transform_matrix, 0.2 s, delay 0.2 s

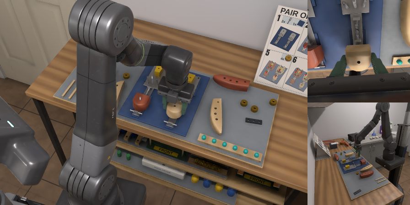R 424 -151 75, -1 0 -100, -8 -100 0, 55. Base. Camera -282 -285 993, 60 18 -78, 28 -96 0
matrix: 0.996 -0.085 -0.007 0.424 -0.085 -0.996 -0.002 -0.151 -0.007 0.003 -1.000 0.075; gripper: 0.055
base: 0.000 0.000 0.000

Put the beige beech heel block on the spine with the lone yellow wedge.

matrix: 0.996 -0.085 -0.006 0.424 -0.085 -0.996 -0.002 -0.151 -0.006 0.003 -1.000 0.058; gripper: 0.045
